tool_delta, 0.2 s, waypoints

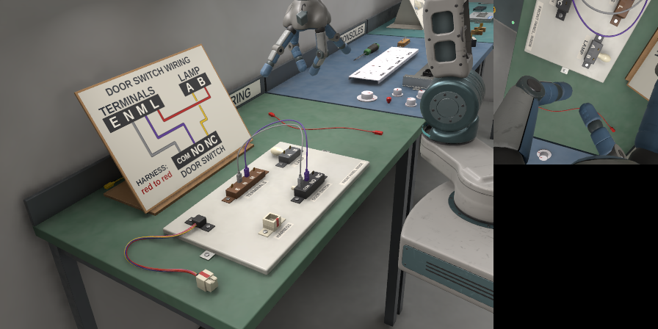R 121 344 1125, 0 100 0, -54 0 84, 20, tips 0 -19 158, 124 0 138, 0 20 158, -124 0 138. Base. Camera 601, -4 47 88, 100 8 0

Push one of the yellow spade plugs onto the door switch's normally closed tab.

R448504529501500513499i500500500m500500500r500500500 B500500500
